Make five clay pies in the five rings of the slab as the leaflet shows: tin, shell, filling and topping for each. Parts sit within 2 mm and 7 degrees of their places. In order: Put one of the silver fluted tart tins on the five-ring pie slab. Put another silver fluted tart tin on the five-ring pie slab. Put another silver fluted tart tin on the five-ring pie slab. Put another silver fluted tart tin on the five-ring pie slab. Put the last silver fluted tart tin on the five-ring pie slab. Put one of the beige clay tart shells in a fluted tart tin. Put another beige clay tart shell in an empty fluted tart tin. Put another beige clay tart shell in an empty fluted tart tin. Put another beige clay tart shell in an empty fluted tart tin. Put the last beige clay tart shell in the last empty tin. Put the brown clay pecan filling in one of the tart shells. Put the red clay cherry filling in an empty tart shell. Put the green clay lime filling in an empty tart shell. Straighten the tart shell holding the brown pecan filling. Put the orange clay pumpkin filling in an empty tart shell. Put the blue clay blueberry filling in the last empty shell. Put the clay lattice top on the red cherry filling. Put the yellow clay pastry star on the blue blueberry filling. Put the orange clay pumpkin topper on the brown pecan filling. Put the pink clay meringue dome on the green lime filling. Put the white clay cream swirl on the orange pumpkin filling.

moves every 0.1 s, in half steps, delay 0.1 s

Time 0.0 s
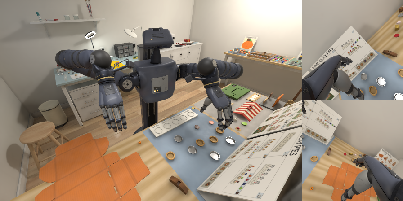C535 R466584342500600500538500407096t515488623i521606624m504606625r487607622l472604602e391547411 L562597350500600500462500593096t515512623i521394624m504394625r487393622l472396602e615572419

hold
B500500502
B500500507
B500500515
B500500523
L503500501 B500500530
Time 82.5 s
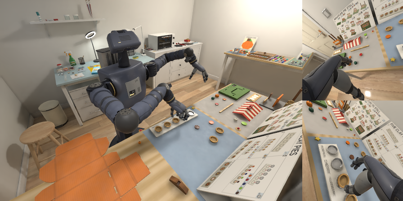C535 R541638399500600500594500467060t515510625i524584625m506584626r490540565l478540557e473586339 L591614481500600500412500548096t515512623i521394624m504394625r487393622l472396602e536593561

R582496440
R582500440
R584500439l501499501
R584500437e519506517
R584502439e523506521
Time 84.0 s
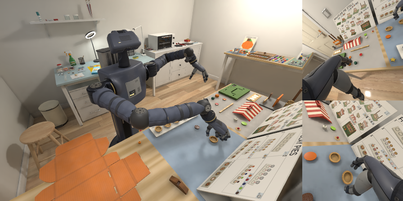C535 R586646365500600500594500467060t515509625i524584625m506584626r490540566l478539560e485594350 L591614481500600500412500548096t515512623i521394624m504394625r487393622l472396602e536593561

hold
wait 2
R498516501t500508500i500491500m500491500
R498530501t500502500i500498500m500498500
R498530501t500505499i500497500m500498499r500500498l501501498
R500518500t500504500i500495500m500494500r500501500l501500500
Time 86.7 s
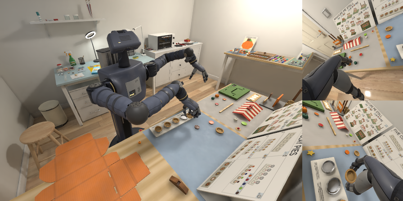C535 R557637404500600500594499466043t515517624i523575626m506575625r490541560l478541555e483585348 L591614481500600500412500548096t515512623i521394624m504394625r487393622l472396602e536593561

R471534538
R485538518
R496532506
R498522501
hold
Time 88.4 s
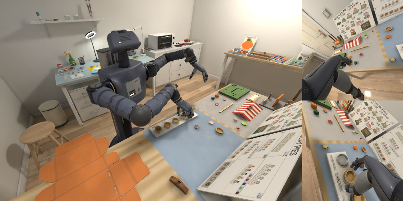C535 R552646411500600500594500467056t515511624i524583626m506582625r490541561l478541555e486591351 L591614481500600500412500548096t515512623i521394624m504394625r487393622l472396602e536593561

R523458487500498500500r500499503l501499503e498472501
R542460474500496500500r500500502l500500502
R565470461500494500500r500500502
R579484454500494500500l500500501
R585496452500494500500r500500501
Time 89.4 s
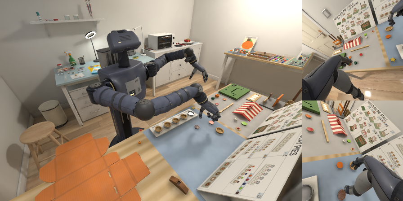C535 R585636391499600500597501475060t515509624i524585626m506584625r490540566l479539559e490588356 L591614481500600500412500548096t515512623i521394624m504394625r487393622l472396602e536593561

R576518457499494498500
R563526464499496498500
R542534476499496498500
R523536487
R511530496
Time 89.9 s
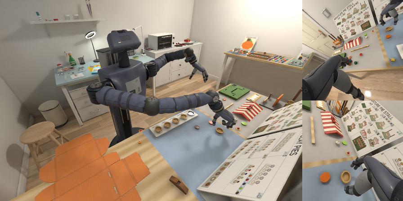C535 R601643382499600500598501479060t515509624i524585626m506584625r490540566l479539559e498594370 L591614481500600500412500548096t515512623i521394624m504394625r487393622l472396602e536593561

R504520499
R500510500
hold
R500500500
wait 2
R498516501t500506500i500493500m500495500
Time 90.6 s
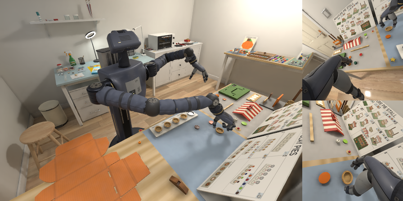C535 R602646381500600500598500479060t515509624i524585626m506584625r490540566l479539559e498597372 L591614481500600500412500548096t515512623i521394624m504394625r487393622l472396602e536593561

R498530501500498500500i500489500
R498530501i500494500m500495500
R498518501t500504500i500495500m500495500
Rt500504500m500495500
R500502500t500504500
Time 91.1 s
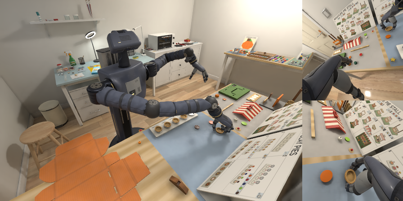C535 R601651382500600500598500480046t515515624i524576626m506578625r490540566l479539559e498599372 L591614481500600500412500548096t515512623i521394624m504394625r487393622l472396602e536593561

Rt500501500i500497499m500499499
R500500500t501504499i500496499m500499499r500501498l500500498
R500494500r500500497
R499486498t501506500m500498500l501500497
R498472501r500500497
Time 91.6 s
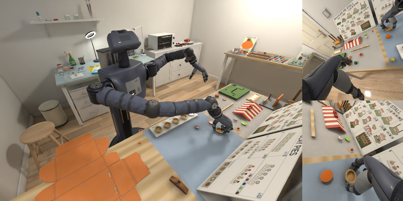C535 R602651382500600500598500480043t515516624i524574625m506575625r490540564l479539558e498599372 L591614481500600500412500548096t515512623i521394624m504394625r487393622l472396602e536593561

R495460504l500501498e499474492
R483446517i499496500e491464476
R467442533500498500500r499501498l500501498e484464463
R447456553500496500500e479470454
R434472571500496500500e475474456
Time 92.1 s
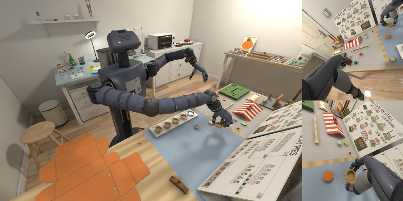C535 R598640385500600500598500481043t515517625i524574626m506575625r490541561l479540555e496593367 L591614481500600500412500548096t515512623i521394624m504394625r487393622l472396602e536593561

R424490579501496502500e478482463
R423496581501496502500e485484476
R423502581501496502500e491488486
R428504582501496502500e496492495
R433510573501496502500e500498500
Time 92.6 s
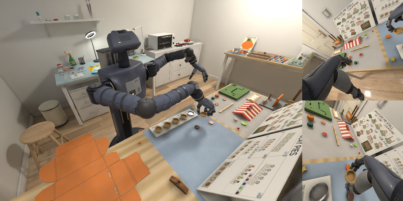C535 R580637406501600500599499484043t515517625i524574626m506575625r490541560l479541554e491587359 L591614481500600500412500548096t515512623i521394624m504394625r487393622l472396602e536593561

R442520562e504506505
R461534540501498502500
R482540521e503532503
R495534508e502536499
R497520503e500530500
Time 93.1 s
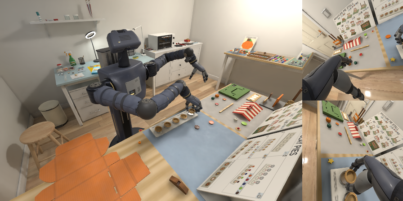C535 R568643420500600500599500486043t515517625i524574626m506575625r490541560l479541554e492591359 L591614481500600500412500548096t515512623i521394624m504394625r487393622l472396602e536593561

R498508501e500516500
Re500506500
hold
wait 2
R500506500t500503500i500498500m500499500
R502510499t501500500i500499500m500499500
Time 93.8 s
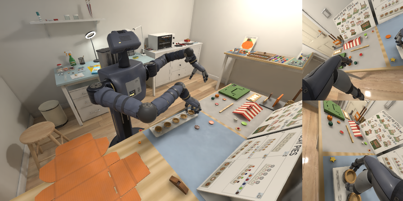C535 R567646420500600500599500486043t515517625i524574626m506575625r490541560l479541554e492595359 L591614481500600500412500548096t515512623i521394624m504394625r487393622l472396602e536593561

R500510500t500499500i500502500m500502500
R500502500t500497500i500503500m500503500
R500496500t500496500i500504500m500505500
R500488500t500495500i500507500m500505500r500500502l500500501
R499474498500498500500t500498500m500504500l500499503
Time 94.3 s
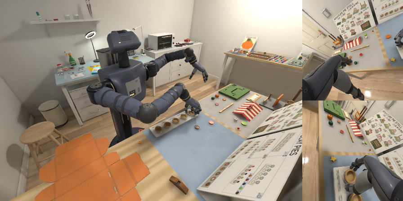C535 R567647420500600500599500487049t515513625i524577626m506578625r490541560l479541554e492595360 L591614481500600500412500548096t515512623i521394624m504394625r487393622l472396602e536593561

R500462494500496500500l500499504
R503460467500492500500r500500502l501499503
R505466438500488500500i500500499r500500502l501499502
R509480414502486499500r500500502
R509494403500484500500r500500502l500500501
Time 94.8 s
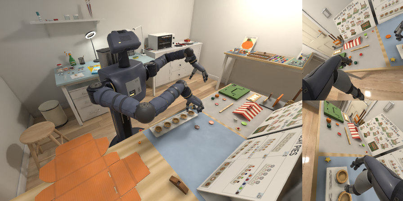C535 R568639414500600500600500492056t515511625i524582626m506582625r490541563l479539558e489592355 L591614481500600500412500548096t515512623i521394624m504394625r487393622l472396602e536593561

R509512407500486500500r500500502e459508451
R508524423500486500500
R506534447500488500500
R504538469500492500500
R502530487500496500500
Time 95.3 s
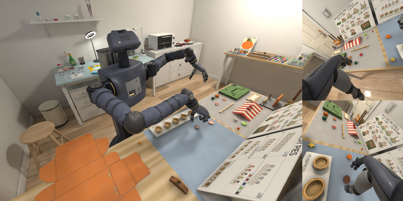C535 R570642392500600500600500505055t515511625i524582625m506582625r490541565l478539559e479595344 L591614481500600500412500548096t515512623i521394624m504394625r487393622l472396602e536593561

R499520496
R500510500
hold
hold
R498500501500498500500
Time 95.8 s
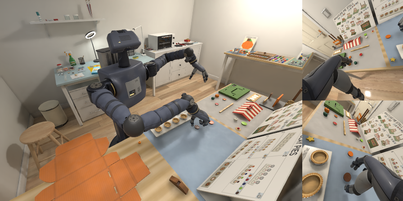C535 R570647390500600500600500507055t515511625i524582625m506582625r490541565l478539559e479598343 L591614481500600500412500548096t515512623i521394624m504394625r487393622l472396602e536593561

hold
hold
hold
R498514501t500504500i500495500m500495500
R498530501
R498530501t500505500i500495500m500495500
